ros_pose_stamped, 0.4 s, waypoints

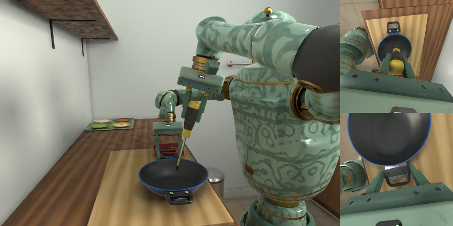R 451 -71 72, 5 42 -91, 99 -12 0, 71. L 436 143 263, 23 -8 -97, 88 -40 25, 29. Base. Camera 621 698 384, -22 -96 -19, -97 22 -1
right_pose: {position: {x: 0.4507, y: -0.0706, z: 0.0724}, orientation: {x: -0.731, y: -0.647, z: -0.162, w: 0.145}}
right_gripper: {position: 0.0713}
left_pose: {position: {x: 0.4359, y: 0.1427, z: 0.2628}, orientation: {x: 0.832, y: 0.540, z: 0.076, w: 0.100}}
left_gripper: {position: 0.0293}
base: {forward: 0.0000, left: 0.0000, turn_left: 0.000}

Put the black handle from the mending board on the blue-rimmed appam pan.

right_pose: {position: {x: 0.4512, y: -0.0706, z: 0.0709}, orientation: {x: -0.731, y: -0.647, z: -0.162, w: 0.144}}
right_gripper: {position: 0.0831}
left_pose: {position: {x: 0.4358, y: 0.1425, z: 0.2631}, orientation: {x: 0.832, y: 0.540, z: 0.077, w: 0.100}}
left_gripper: {position: 0.0193}
base: {forward: -0.0001, left: 0.0000, turn_left: 0.000}
